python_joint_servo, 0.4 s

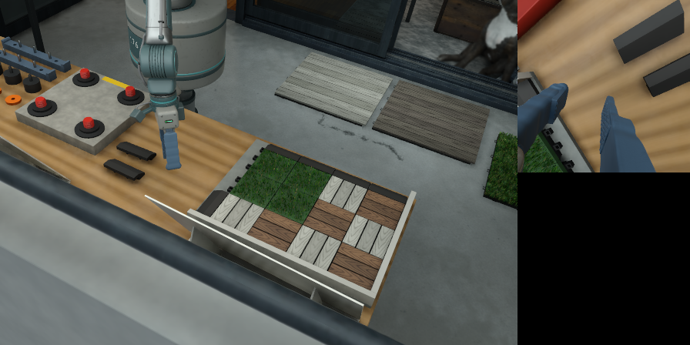R joints -51 51 91 7 28 -108, 431 516 66, 7 18 -98, -46 -87 -19, 53. Torso joints 277. Base. Camera 993 1304 919, -55 -47 -68, -71 70 8
arm.servo_j([-0.888, 0.885, 1.581, 0.127, 0.490, -1.879])
arm.gripper.move(0.053)
torso.move(0.277)
base.move(0.000, 0.000, 0.000)

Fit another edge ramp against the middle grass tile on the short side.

arm.servo_j([-0.816, 0.829, 1.694, -0.012, 0.588, -1.237])
